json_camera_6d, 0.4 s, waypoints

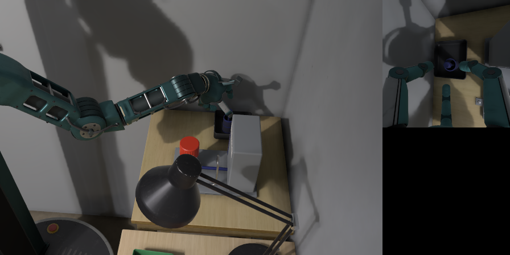R 106 -71 1312, 43 41 80, -49 86 -18, 58, tips 0 -37 152, 33 19 152, -32 18 152. Base. Camera 1804, 3 -69 -72
{"arm": {"position": [0.106, -0.071, 1.312], "rotation": [0.759, 0.312, -0.572, -0.486, 0.856, -0.178], "gripper": 0.058, "thumb": [0.000, -0.037, 0.152], "index": [0.033, 0.019, 0.152], "middle": [-0.032, 0.018, 0.152]}, "base": [0.000, 0.000, 0.000]}

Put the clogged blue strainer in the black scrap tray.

{"arm": {"position": [0.041, -0.073, 1.257], "rotation": [0.734, 0.320, -0.599, -0.483, 0.866, -0.129], "gripper": 0.060, "thumb": [0.000, -0.038, 0.152], "index": [0.034, 0.020, 0.152], "middle": [-0.033, 0.019, 0.152]}, "base": [0.000, 0.000, 0.000]}
